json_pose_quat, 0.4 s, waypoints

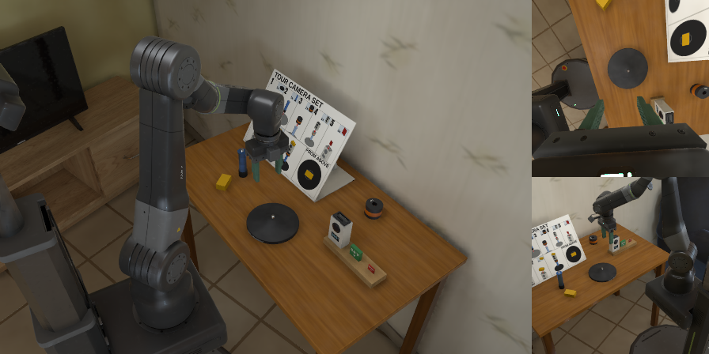R 443 175 255, 0 -1 -100, 100 0 0, 59. Base. Camera -45 -709 1165, 35 65 -68, 88 -48 0
{"arm": {"position": [0.443, 0.175, 0.255], "rotation": [0.004, 0.706, 0.708, -0.003], "gripper": 0.059}, "base": [0.000, 0.000, 0.000]}

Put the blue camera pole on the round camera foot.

{"arm": {"position": [0.470, 0.311, 0.229], "rotation": [0.001, 0.550, 0.835, 0.001]}}
